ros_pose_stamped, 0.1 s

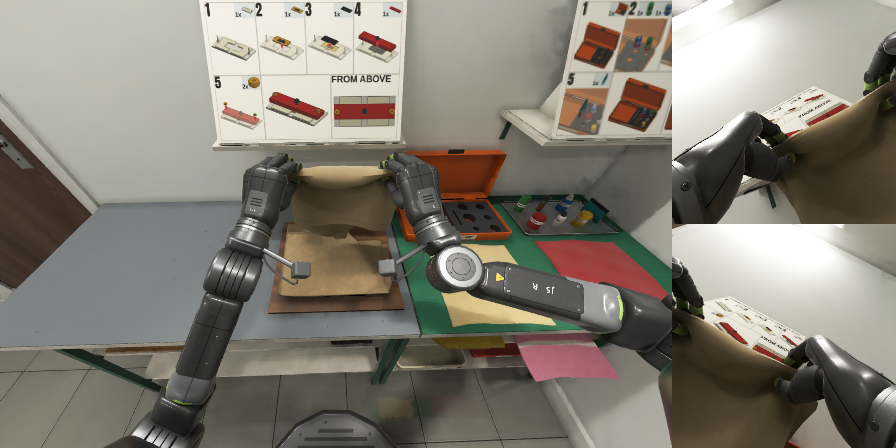R 524 -102 313, 92 32 -25, 24 8 97, 4, tips 16 40 123, 21 60 126, 4 59 126, -12 53 122, -28 53 109. L 519 82 313, 93 -28 -25, -23 8 -97, 5, tips 18 -39 123, 22 -59 126, 4 -58 126, -13 -53 122, -28 -53 109. Base. Head 0 41. Camera 105 -1 583, 71 0 -70, 0 -100 0
right_pose: {position: {x: 0.5235, y: -0.1020, z: 0.3132}, orientation: {x: 0.459, y: 0.643, z: 0.499, w: 0.355}}
right_gripper: {position: 0.0041}
right_thumb: {thumb_x: 0.0155, thumb_y: 0.0400, thumb_z: 0.1233}
right_index: {index_x: 0.0206, index_y: 0.0596, index_z: 0.1261}
right_middle: {middle_x: 0.0040, middle_y: 0.0585, middle_z: 0.1256}
right_ring: {ring_x: -0.0125, ring_y: 0.0533, ring_z: 0.1219}
right_little: {little_x: -0.0278, little_y: 0.0532, little_z: 0.1093}
left_pose: {position: {x: 0.5192, y: 0.0816, z: 0.3134}, orientation: {x: -0.470, y: 0.634, z: -0.491, w: 0.369}}
left_gripper: {position: 0.0049}
left_thumb: {thumb_x: 0.0183, thumb_y: -0.0387, thumb_z: 0.1232}
left_index: {index_x: 0.0222, index_y: -0.0591, index_z: 0.1261}
left_middle: {middle_x: 0.0044, middle_y: -0.0581, middle_z: 0.1260}
left_ring: {ring_x: -0.0127, ring_y: -0.0527, ring_z: 0.1220}
left_little: {little_x: -0.0277, little_y: -0.0534, little_z: 0.1094}
base: {forward: 0.0000, left: 0.0000, turn_left: 0.000}
head: {pan: -0.001, tilt: 0.721}

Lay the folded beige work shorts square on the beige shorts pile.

right_pose: {position: {x: 0.5325, y: -0.0967, z: 0.3092}, orientation: {x: 0.447, y: 0.628, z: 0.519, w: 0.370}}
right_gripper: {position: 0.0000}
right_thumb: {thumb_x: 0.0174, thumb_y: 0.0592, thumb_z: 0.1157}
right_index: {index_x: 0.0206, index_y: 0.0436, index_z: 0.1201}
right_middle: {middle_x: 0.0044, middle_y: 0.0515, middle_z: 0.1223}
right_ring: {ring_x: -0.0129, ring_y: 0.0523, ring_z: 0.1213}
left_pose: {position: {x: 0.5282, y: 0.0868, z: 0.3095}, orientation: {x: -0.460, y: 0.616, z: -0.513, w: 0.382}}
left_gripper: {position: 0.0000}
left_thumb: {thumb_x: 0.0177, thumb_y: -0.0576, thumb_z: 0.1154}
left_index: {index_x: 0.0204, index_y: -0.0447, index_z: 0.1209}
left_middle: {middle_x: 0.0047, middle_y: -0.0501, middle_z: 0.1220}
left_ring: {ring_x: -0.0124, ring_y: -0.0519, ring_z: 0.1215}
left_little: {little_x: -0.0276, little_y: -0.0534, little_z: 0.1094}
base: {forward: 0.0000, left: 0.0002, turn_left: 0.000}
head: {pan: 0.001, tilt: 0.721}
